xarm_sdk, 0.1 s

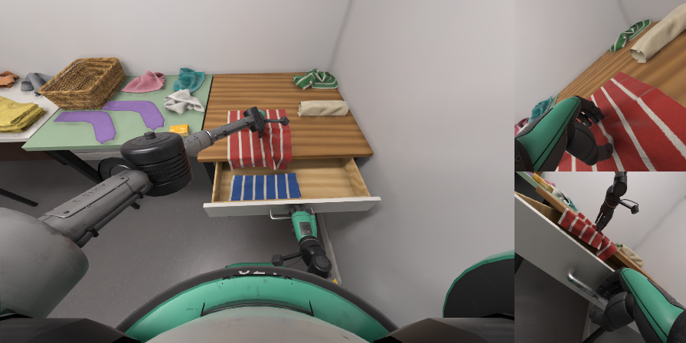R 321 -133 716, 43 2 -90, 90 3 43, 28, tips 15 26 125, 21 69 125, 3 68 126, -13 69 122, -28 71 110. L 694 -16 821, 21 -2 -98, -98 5 -21, 46, tips 15 -16 124, 21 -77 126, 4 -77 126, -13 -78 121, -28 -80 109. Base. Head 0 52. Camera 102 0 1349, 57 0 -82, 0 -100 0
right.set_servo_cartesian([321.3, -133.3, 716.0, 154.5, -0.2, 92.3])
right.set_gripper_position(246)
right.move_thumb(15.3, 25.8, 124.5)
right.move_index(21.0, 68.7, 125.0)
right.move_middle(3.0, 68.3, 125.8)
right.move_ring(-12.7, 68.8, 121.9)
right.move_little(-27.6, 70.7, 109.6)
left.set_servo_cartesian([694.1, -15.7, 821.4, -168.1, -0.6, -93.3])
left.set_gripper_position(409)
left.move_thumb(15.0, -16.1, 124.1)
left.move_index(21.2, -77.3, 125.7)
left.move_middle(4.1, -77.2, 125.5)
left.move_ring(-12.7, -77.6, 121.3)
left.move_little(-27.8, -79.6, 109.2)
base.move(0.0, 0.0, 0.0)
head.move(0.0, 51.5)

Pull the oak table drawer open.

right.set_servo_cartesian([322.8, -134.3, 731.4, 154.7, -0.3, 92.2])
right.set_gripper_position(261)
right.move_thumb(15.2, 25.8, 124.5)
right.move_index(21.1, 69.1, 124.6)
right.move_middle(2.9, 71.8, 126.0)
right.move_ring(-12.3, 69.2, 121.7)
right.move_little(-27.6, 70.5, 109.5)
left.set_servo_cartesian([694.4, -15.5, 819.0, -168.0, -0.6, -93.3])
left.set_gripper_position(433)
left.move_thumb(15.3, -13.6, 124.5)
left.move_index(20.7, -77.9, 125.1)
left.move_middle(4.1, -77.6, 124.7)
left.move_ring(-12.7, -77.6, 121.2)
left.move_little(-27.8, -79.8, 109.1)
base.move(-0.1, 0.0, 0.0)
